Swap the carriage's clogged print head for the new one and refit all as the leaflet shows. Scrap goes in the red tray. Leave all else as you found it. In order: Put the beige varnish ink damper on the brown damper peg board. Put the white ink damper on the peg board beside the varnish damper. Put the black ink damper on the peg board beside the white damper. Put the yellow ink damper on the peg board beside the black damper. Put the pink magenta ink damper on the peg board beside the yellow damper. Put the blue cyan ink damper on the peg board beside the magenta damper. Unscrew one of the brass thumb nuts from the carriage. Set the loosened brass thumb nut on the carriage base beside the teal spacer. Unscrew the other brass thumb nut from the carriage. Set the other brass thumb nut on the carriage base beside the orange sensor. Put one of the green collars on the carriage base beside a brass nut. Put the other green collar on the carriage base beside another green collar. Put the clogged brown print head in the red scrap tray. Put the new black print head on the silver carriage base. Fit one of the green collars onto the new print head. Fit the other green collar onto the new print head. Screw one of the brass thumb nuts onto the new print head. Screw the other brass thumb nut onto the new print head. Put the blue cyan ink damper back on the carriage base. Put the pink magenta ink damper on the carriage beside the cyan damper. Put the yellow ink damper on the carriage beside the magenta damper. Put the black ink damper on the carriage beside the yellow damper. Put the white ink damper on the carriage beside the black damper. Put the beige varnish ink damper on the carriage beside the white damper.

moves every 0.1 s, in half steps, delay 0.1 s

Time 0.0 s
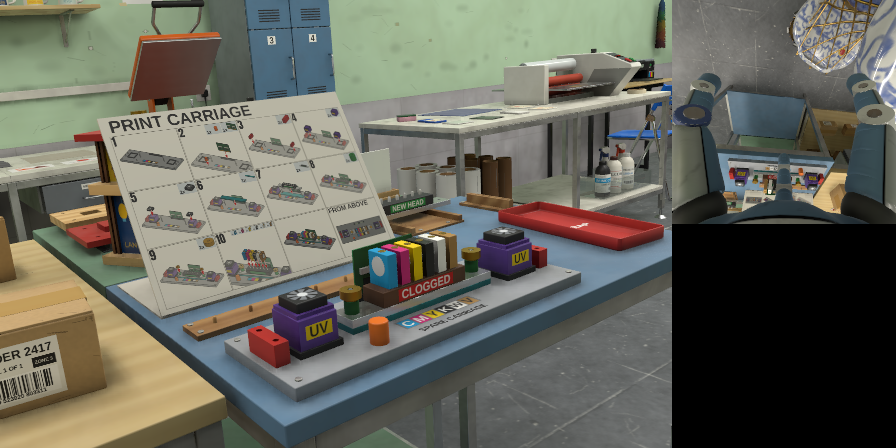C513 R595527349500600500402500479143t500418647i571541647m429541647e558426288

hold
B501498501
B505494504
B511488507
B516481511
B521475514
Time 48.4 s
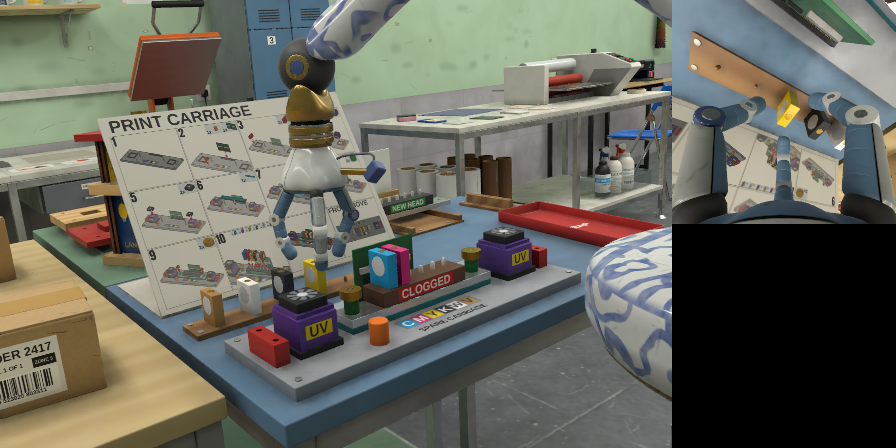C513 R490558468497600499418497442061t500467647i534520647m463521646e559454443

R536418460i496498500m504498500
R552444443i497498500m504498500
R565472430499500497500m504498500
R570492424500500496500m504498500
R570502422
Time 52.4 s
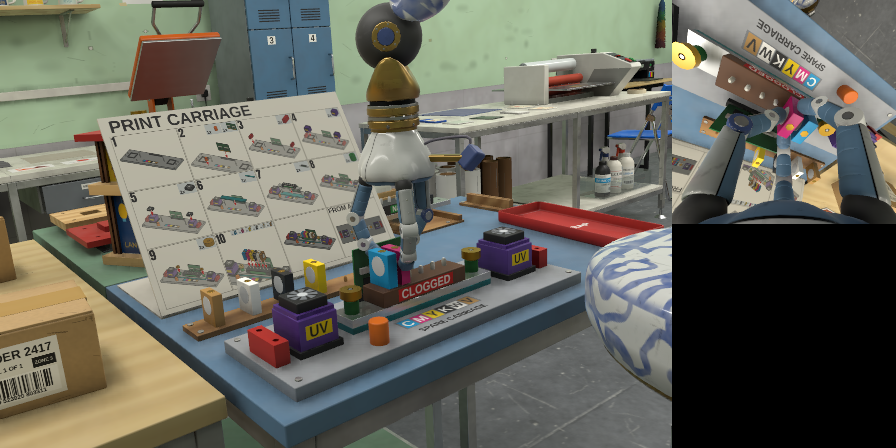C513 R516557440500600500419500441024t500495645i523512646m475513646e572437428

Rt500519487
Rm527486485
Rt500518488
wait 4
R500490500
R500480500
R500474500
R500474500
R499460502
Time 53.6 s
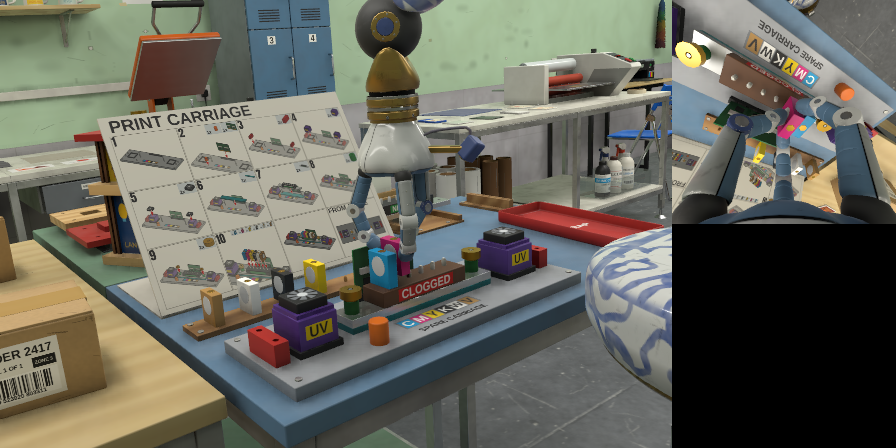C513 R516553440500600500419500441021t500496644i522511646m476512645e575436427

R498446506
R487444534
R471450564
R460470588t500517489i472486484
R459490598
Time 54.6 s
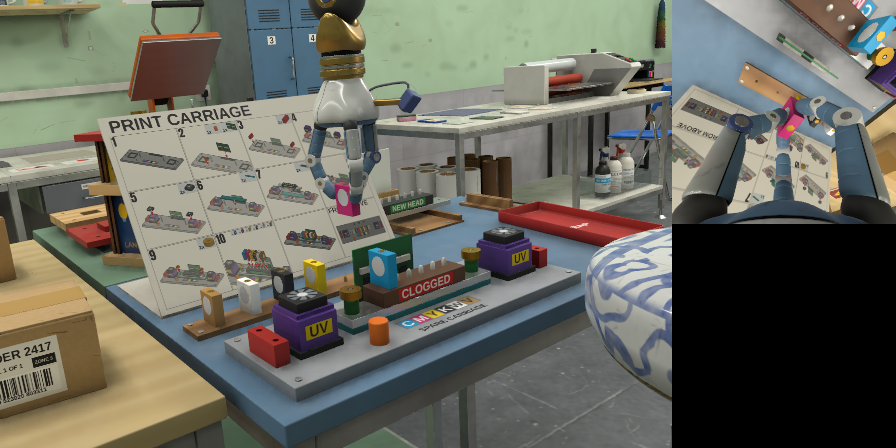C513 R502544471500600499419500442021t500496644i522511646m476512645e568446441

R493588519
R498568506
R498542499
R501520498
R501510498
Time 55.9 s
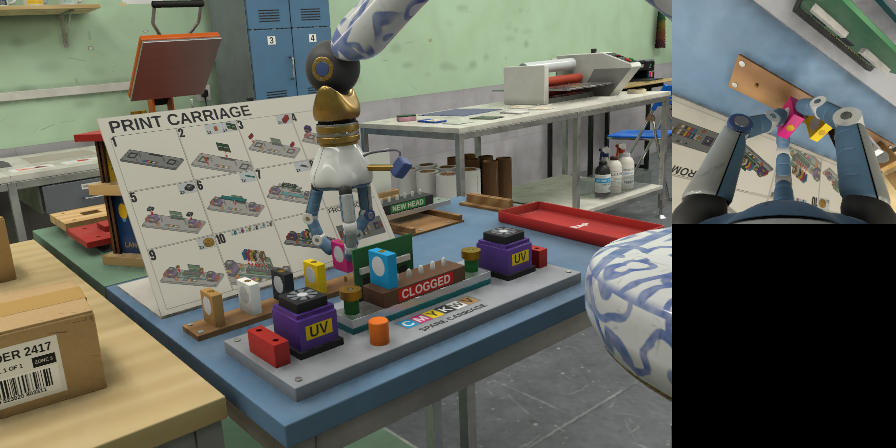C513 R500565477500600500419500442021t500496644i522511646m476512645e561456449

R503510499
R500512500499500502500
R500512500
R500510500
R500510500
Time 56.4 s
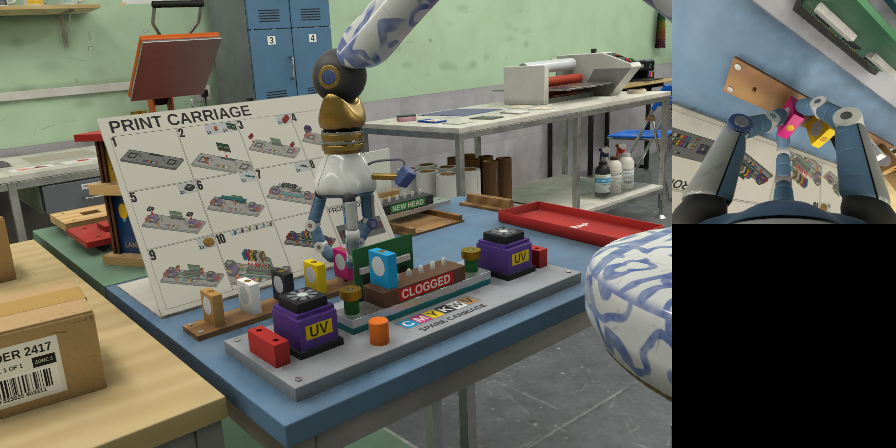C513 R500568477497600498419497442021t500496644i522511646m476512645e561457450

R500510500
hold
R500500500
hold
hold
Rt500515491i471487483m528486484
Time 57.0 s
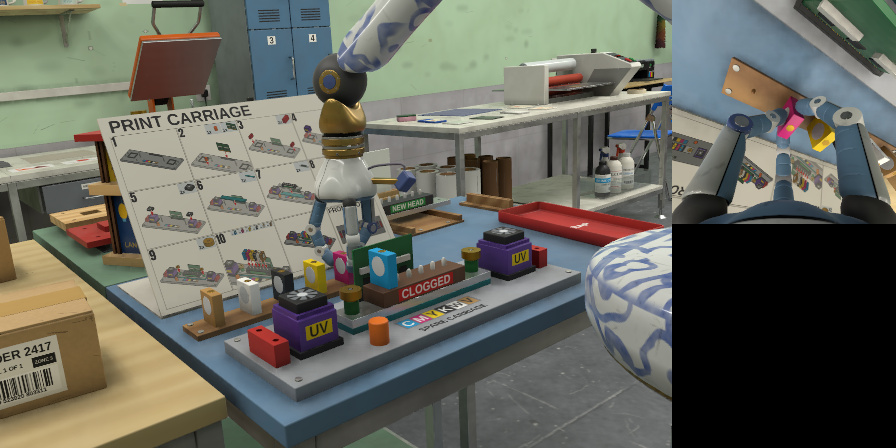C513 R500569477497600498419497442023t500495645i523512646m475513646e561458450

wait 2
Rt500510494i480491490m519490491
Rt500502499i495498499m505498499
Rt500499500i501500500m500501500
Rt500499500i501500500m499501500
Rt500498500i501501500m499501500
Rt500498500i501501500m499501500
Rt500489500i505504500m494504500
R501496498t500478501i511508500m488508500
R500480500t500477501
R500458500t500484501i505504500m494504500
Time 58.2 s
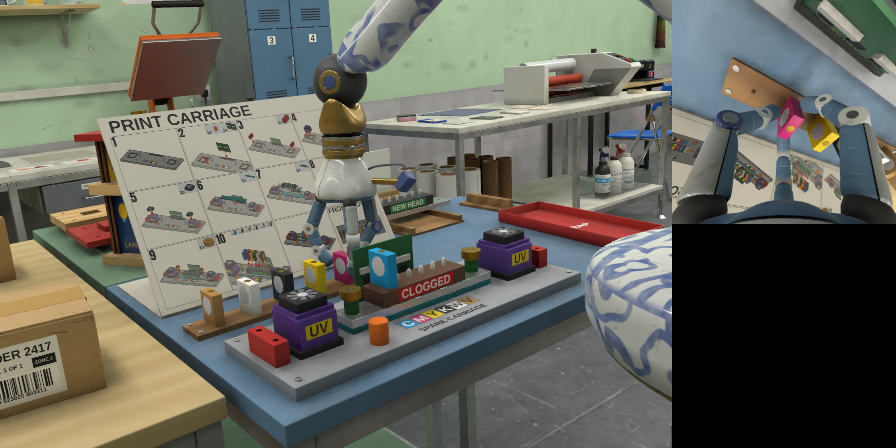C513 R500568477497600498419497442049t500477646i531517646m466519646e561457450

R501430496m500501501
R505410487i498499501m502499501
R511408466501500498500i497498500m504498500
R518418442i496498500m504498500
R522448420m504498500
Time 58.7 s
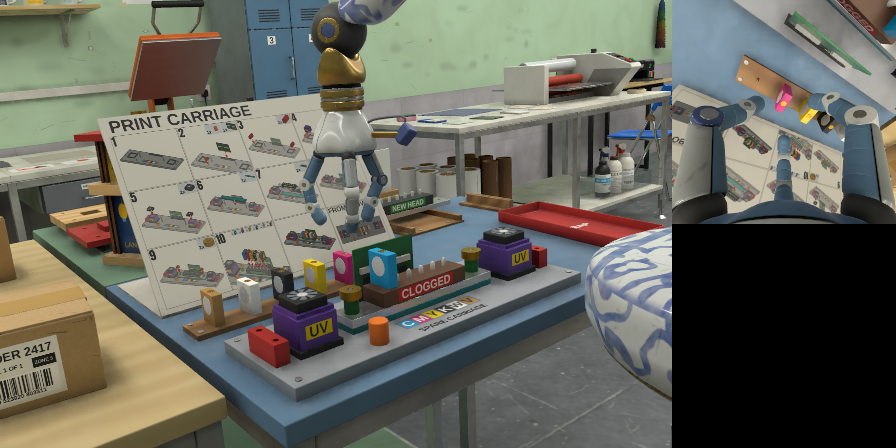C513 R502548471498600499419497442058t500466646i532519647m465520646e569445441

R527476406500500496500i498499500m504498500
R530492398m503498500
R529500395
R528516404501498498500
R525532417
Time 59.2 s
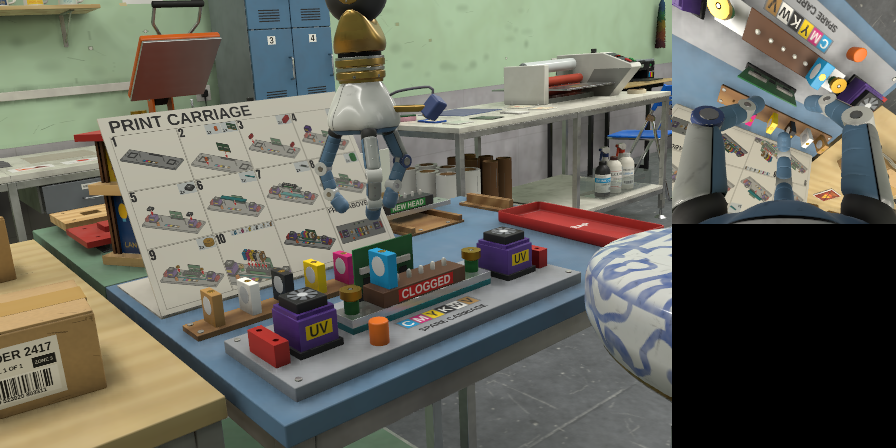C513 R509544446499600500419499442053t500466646i530517646m470517646e575436427

R515544450
R505548482
R501544498
R500532500
R500518500
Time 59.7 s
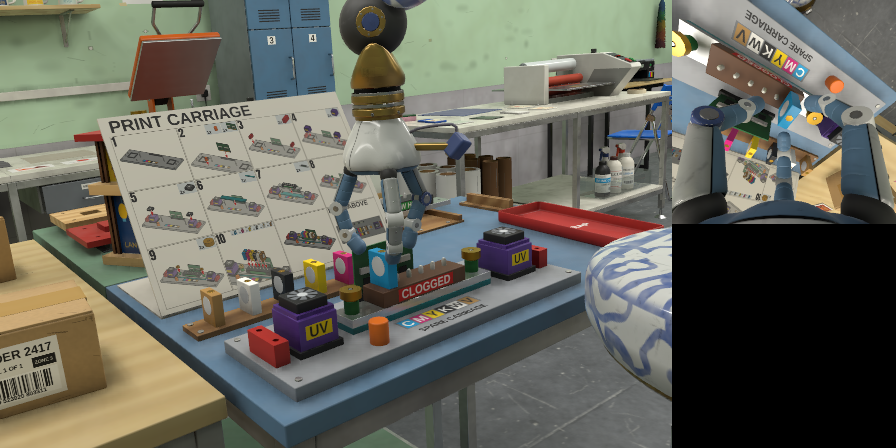C513 R512555437500600500419500441053t500466646i530517646m470517646e570438428

R499510502
hold
hold
Rt500502500i498499500m502499500
Rt500504500i496498500m504498500
Rt500504500i496498500m504498500
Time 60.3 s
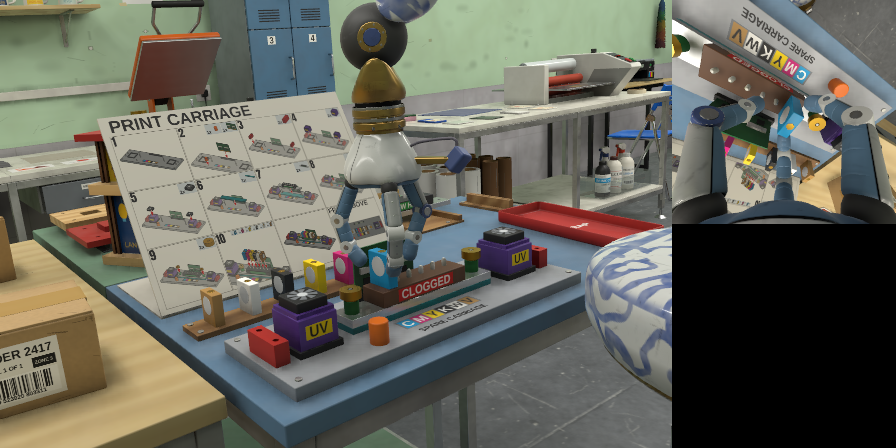C513 R512557437500600500419500441052t500467646i530517646m470517646e570439428

Rt500504500i496498500m504498500
Rt500504500i496498500m504498500
Rt500504500i496497500m504498500
Rt500504500i500499500m499500500
Rt500504500i501500500m499500500
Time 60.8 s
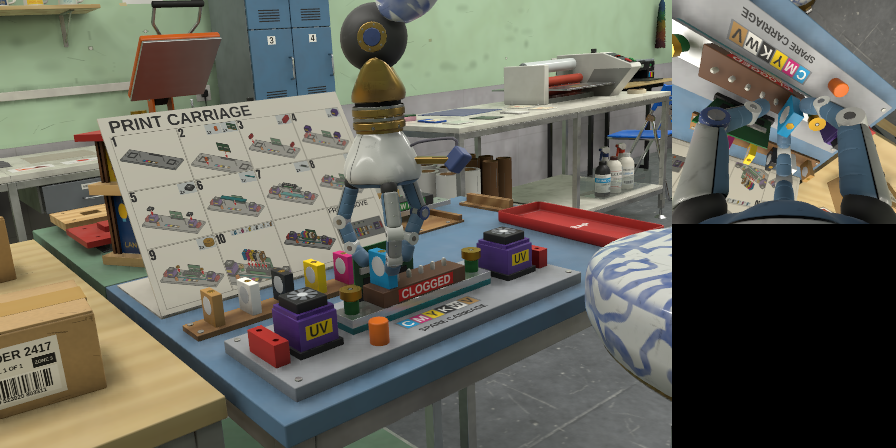C513 R512557437500600500419500441040t500474646i525514647m475514647e570439428

R502500501t500504501
Rt500504501
Rt500505500
Rt500506500
Rt500506500
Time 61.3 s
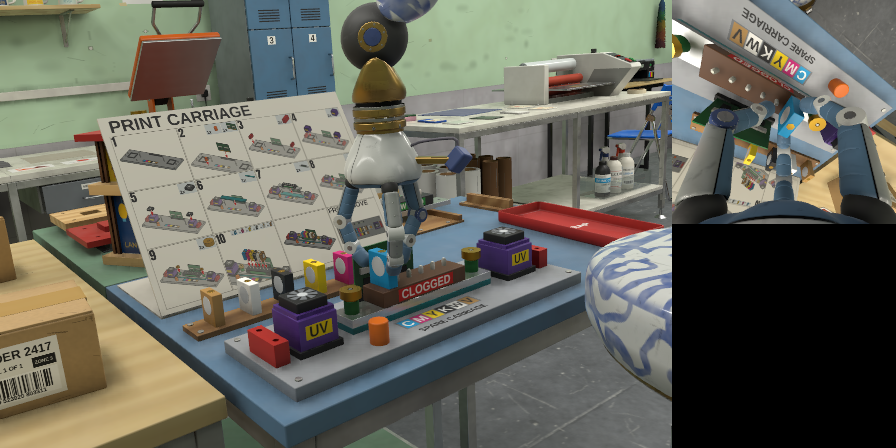C513 R512557438500600500419500441036t500481647i526514647m474515647e570439428

Rt500506500
Rt500506500
Rt500506500
Rt500506500
Rt500506500
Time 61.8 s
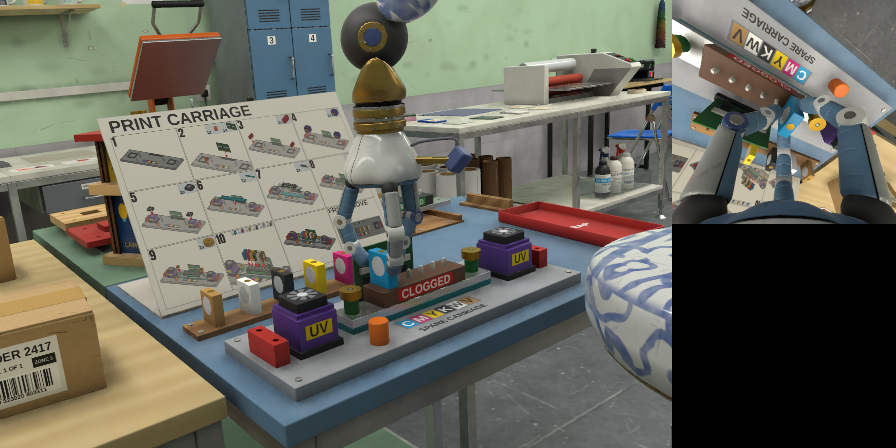C513 R512557438500600500419500441030t500491647i526514647m474515647e570439428

Rt500506497i491495497m509495497
Rt500513492i480489492m519489492
Rt500518487i473485486m527485486
hold
Rt500516489
hold
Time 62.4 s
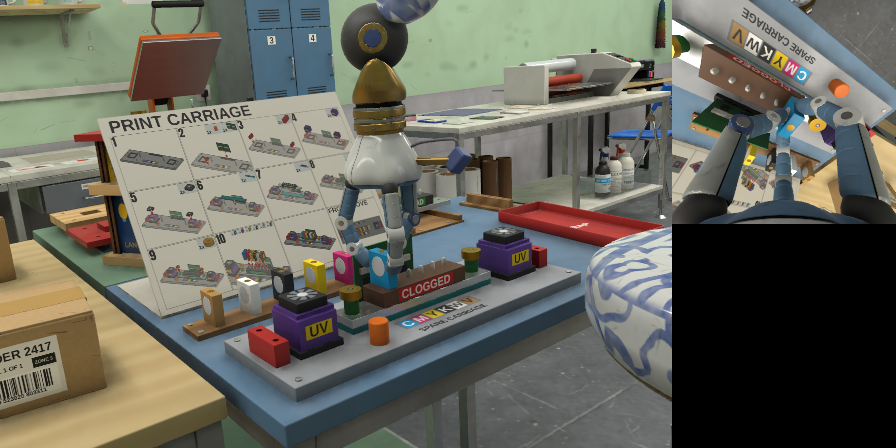C513 R512557438500600500419500441021t500496645i523512646m477512646e570439428

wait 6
R500488500
R500480500
R503474499i473486485m527486485
R502472501
R499452504
R499434515
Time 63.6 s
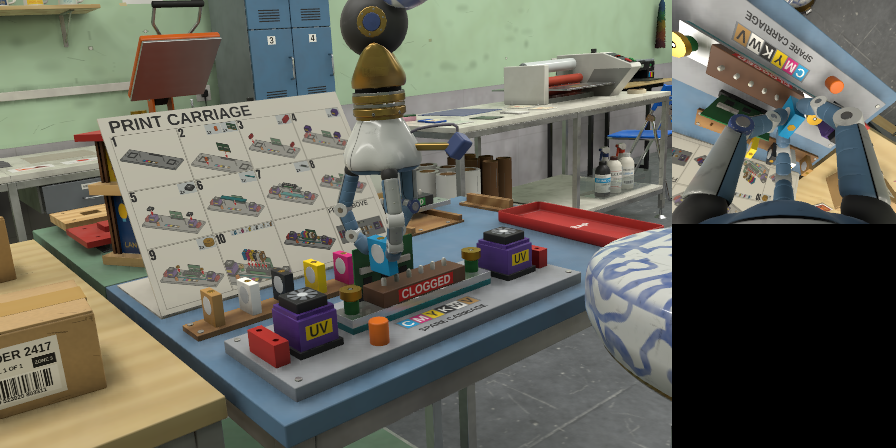C513 R512551438500600500419500441021t500497645i523512646m477512646e574436426

R499440549t500516489i472486484m528485484
R499460587t500517489i471485483m529485483
R497480610
R497494614
R497504614
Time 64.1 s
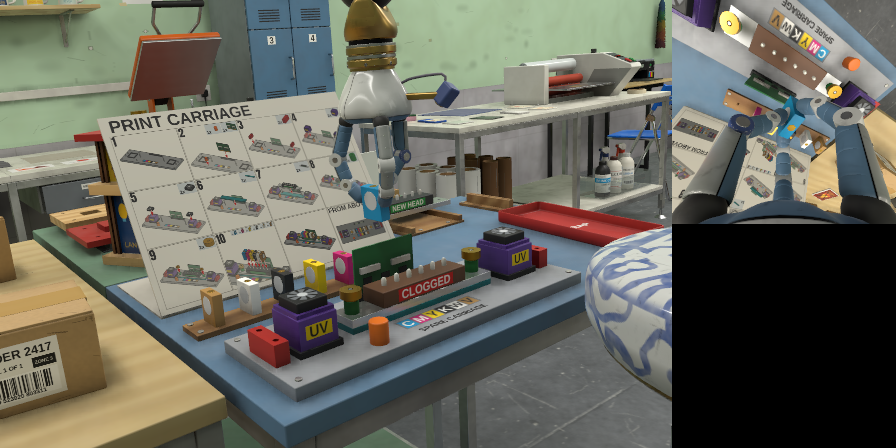C513 R511540457500600499419500441021t500497645i523512646m477512646e576437433

R498512613
R499538600502502501500
R500566579
R498586551
R499592525
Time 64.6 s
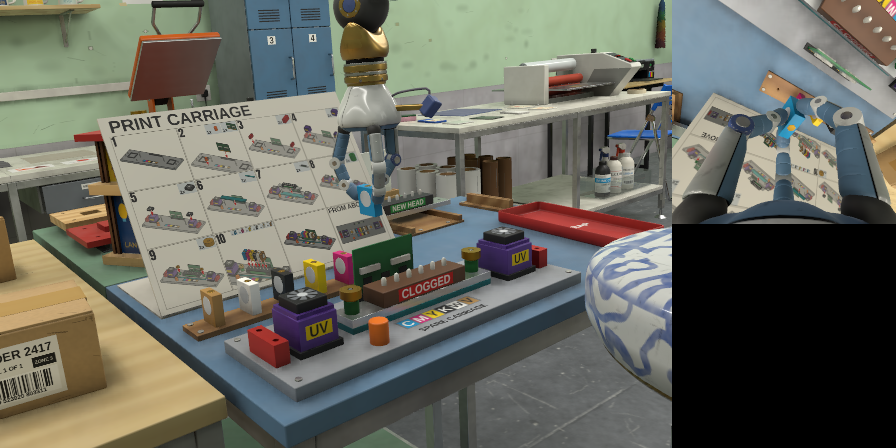C513 R511547481500600499419500442021t500497645i523512646m477512646e572446445

R501574509
R500548500
R501526498
R501512498
R500504500
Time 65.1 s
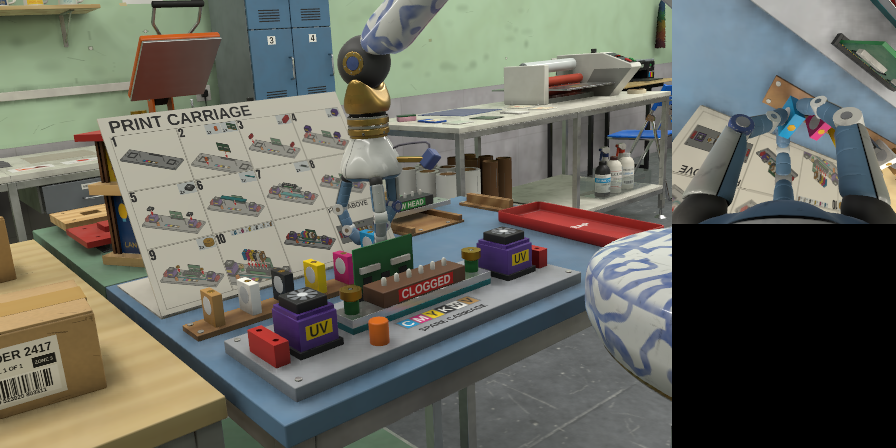C513 R511564484500600500419500442021t500497645i523512646m477512646e567454451

hold
Rt500516490i470485482m530485482
hold
hold
R500502500497500501500
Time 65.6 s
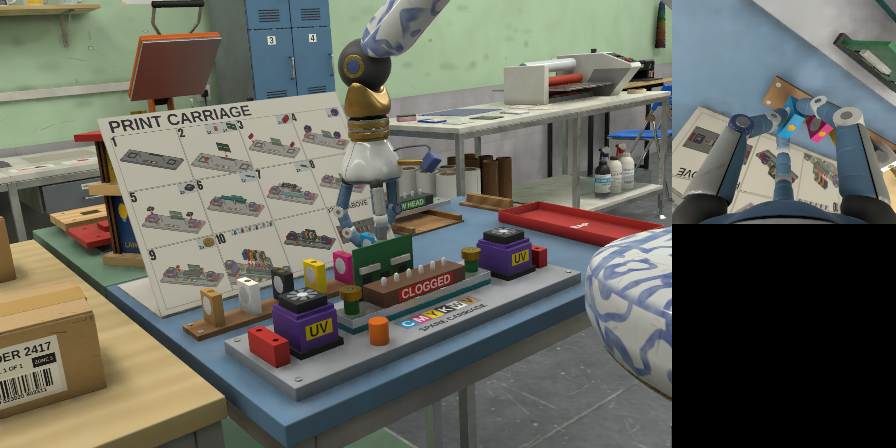C513 R511565484500600500419500442021t500497645i523511646m477512646e567454451

R500506500493500506500
R502510501492500510500
R502510501
R500510500
R500512500
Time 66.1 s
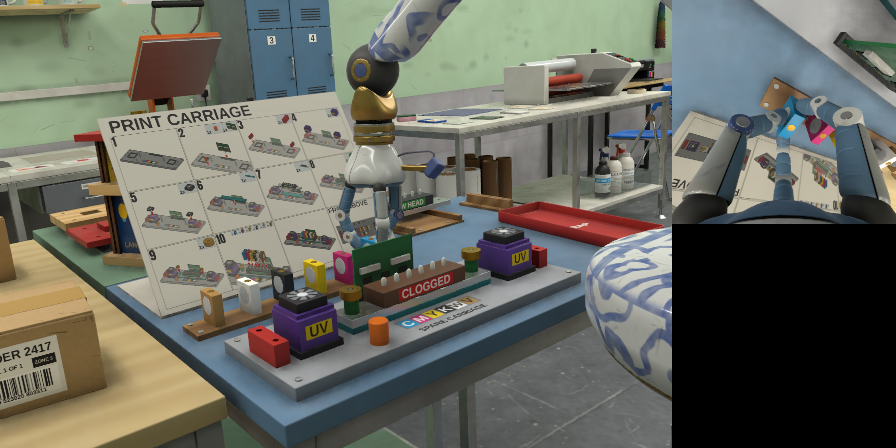C513 R511567484495600496419494442021t500497645i523511646m477512646e569455454

R502512501
R503510499
R501508498
hold
R500500500t500515491
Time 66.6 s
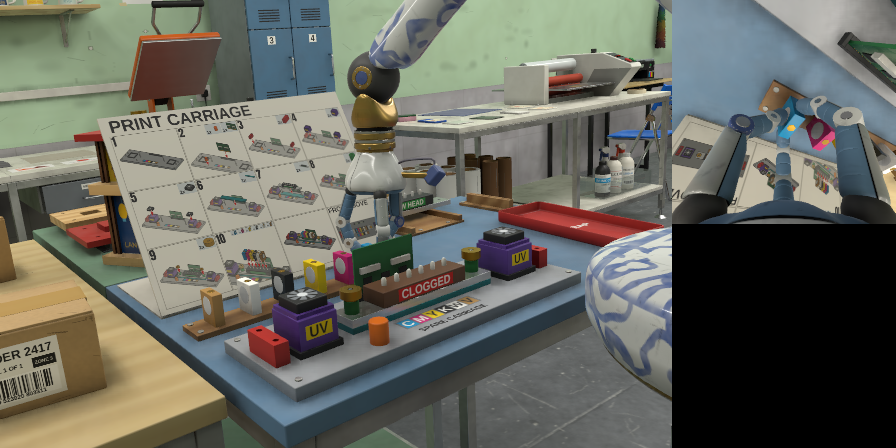C513 R511569484495600496419494442021t500496645i523511646m477512646e568456455

hold
R500500500
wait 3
Rt500513492i474488485m526487485
Rt500506497i488495495m512494495
Rt500499500i500500501m500500501
Rt500499500i501500500m499501500
Rt500498500i501500500m499501500
Ri501501499m499501499
Rt500495500i503502500m497502500
R500496500t500483501i509507500m491506500
R500480500t500474501i512509500m488508500
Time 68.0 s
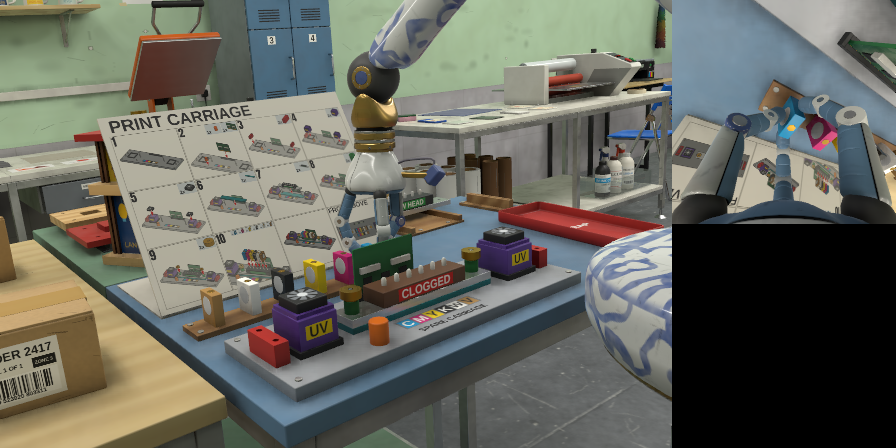C513 R511569484495600496419494442028t500492645i526513646m474514646e568456455

R500460500500504500500i508506500m492506500
R503440497500530500500i503502500m497503500
R507432494501560498500t500505500i497499500m503499500
R511442489501582498500t500505500i492496500m508495500
R511458489501594498500t500505500i490494500m510494500
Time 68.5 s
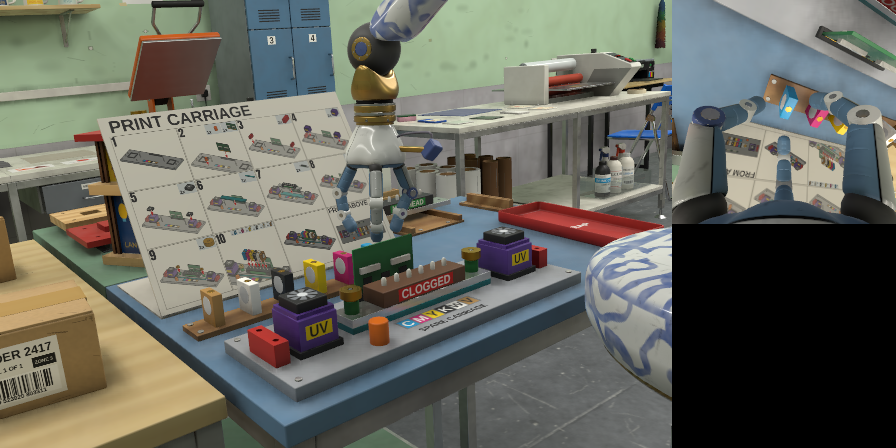C513 R512556483495600498405494469057t500471647i534520646m465520646e571447446

R513470488501598498500t500503500i490494500m510494500
R516474485501600498500t500501500i499500500m501500500
R520480482498598499500t500508498i493496498m507496498
R522484483498598499500t500501500i498499500m502499500
R522488483499598497500i497498501m503498501
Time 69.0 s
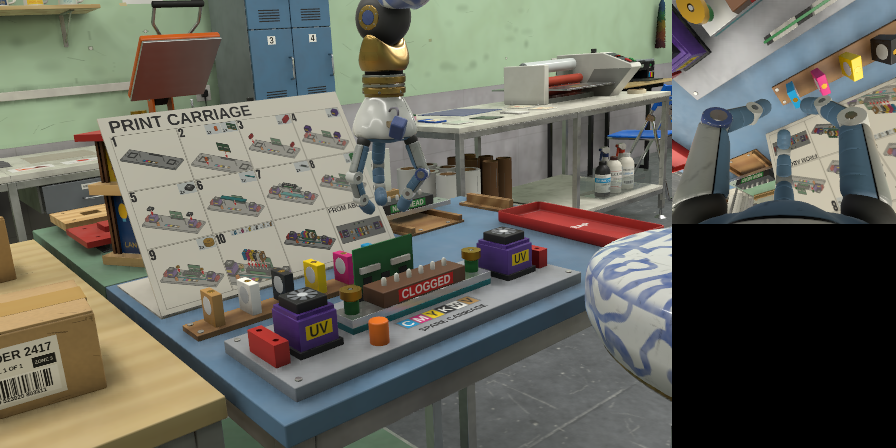C513 R516549480495600502417495555036t500478646i523514646m476514646e571441435

R523490479499598497500t500499500i500500501m500500501
R524494477498600499500t500509496i489493495m511494495
R525496479500600500500t500499500i499499500m502499500
R525498479498600499500
R525498479498598499500
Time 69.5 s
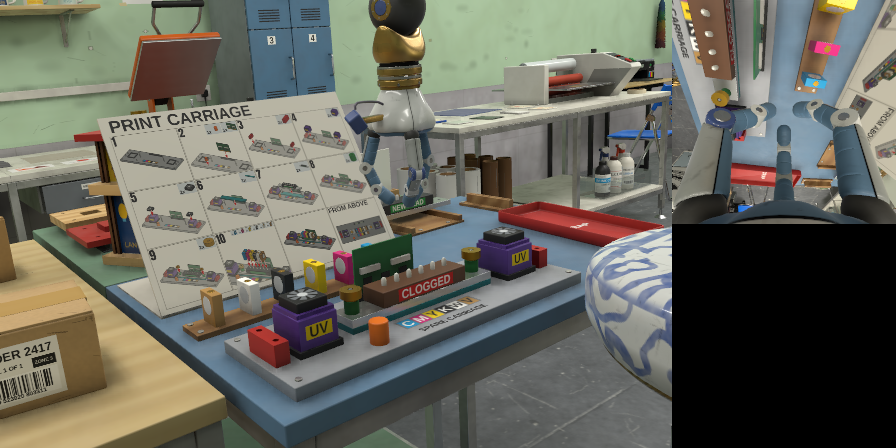C513 R523547474499600504494496600027t500479645i518510645m481511645e571437426

R525500479498598499500t500498501
R523500479500598500500
R523500479500600500500
R526500478500600500500
R525500479499598502500
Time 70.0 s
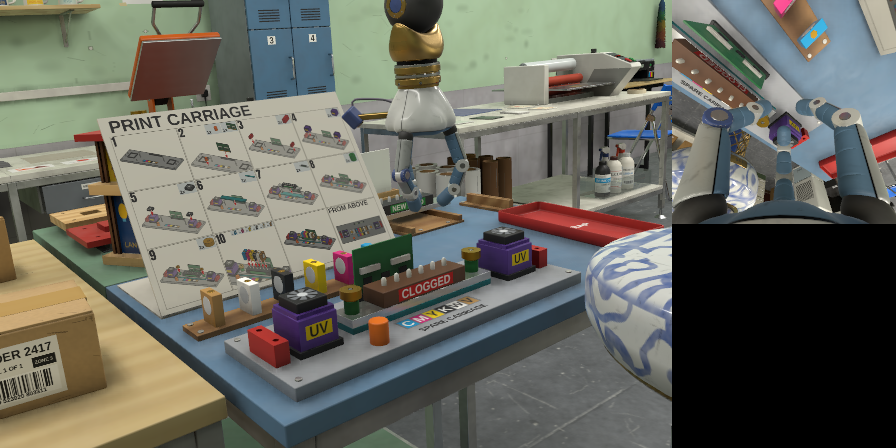C513 R529547468501600502575498566033t500475646i521512647m479512646e572435419

R525502479499598502500
R525504479499598502500
R525506479500600500500
R525510479500600500500
R522516481499598502500
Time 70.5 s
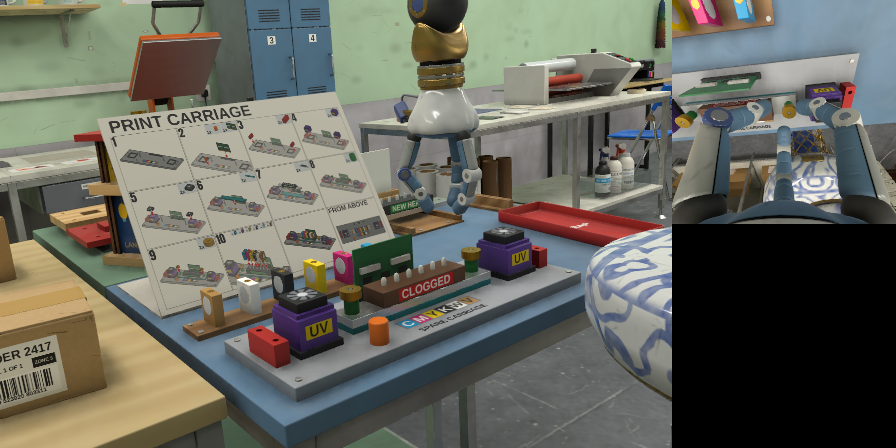C513 R536548463501600500598499480033t500475646i521512647m479512646e574433414

R522528481499596502500
R522540481500590500500e472510479
R516540487500560500500e461516479
R507532494502528501500e463518484
R502520501e474514490
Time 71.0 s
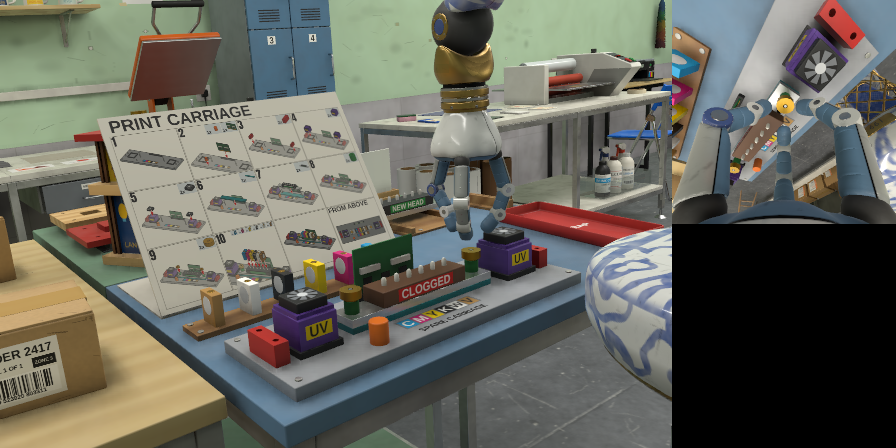C513 R540556458500600500562500421033t500475646i521512647m479512646e569435410

R500512500501502498500
hold
hold
hold
hold
